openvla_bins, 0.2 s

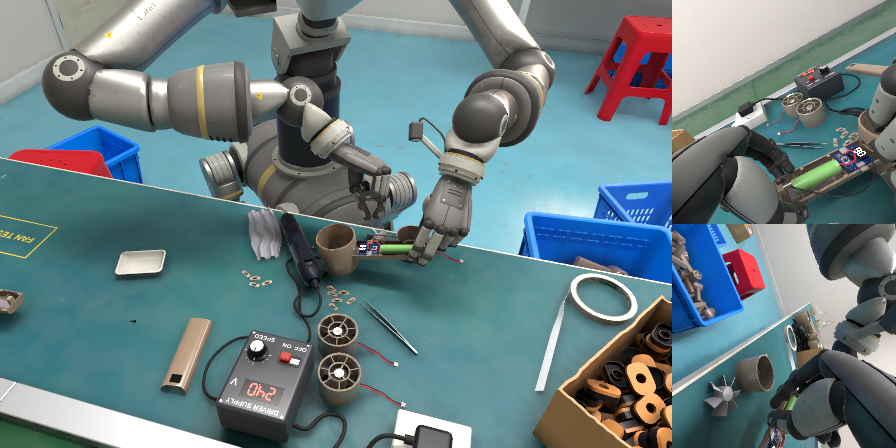R 56 -17 771, 8 98 20, 99 -4 -16, 0, tips 12 33 105, 18 46 105, 5 34 53, -7 23 60, -16 23 58. L 120 36 728, -28 73 63, 20 -60 78, 27, tips 13 -17 105, 19 -58 105, 6 -57 106, -8 -36 47, -19 -35 43. Camera 1316, 2 -76 -65

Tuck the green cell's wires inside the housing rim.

138 134 129 117 142 132 0 128 128 128 128 128 128 128 128 128 128 129 126 128 129 126 128 128 128 127 128 127 38 128 128 128 128 128 128 128 128 128 128 128 128 128 128 128
